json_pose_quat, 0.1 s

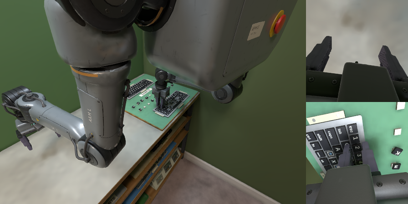R 367 -190 36, 0 0 -100, 97 23 0, 22. L 433 409 104, 0 0 -100, 0 -100 0, 94. Base. Camera -187 342 606, 62 -53 -58, -65 -76 0
{"right": {"position": [0.367, -0.190, 0.036], "rotation": [0.000, 0.620, 0.785, 0.001], "gripper": 0.022}, "left": {"position": [0.433, 0.409, 0.104], "rotation": [0.000, -1.000, 0.000, 0.000], "gripper": 0.094}, "base": [0.000, 0.000, 0.000]}

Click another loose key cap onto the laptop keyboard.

{"right": {"position": [0.370, -0.189, 0.040]}}
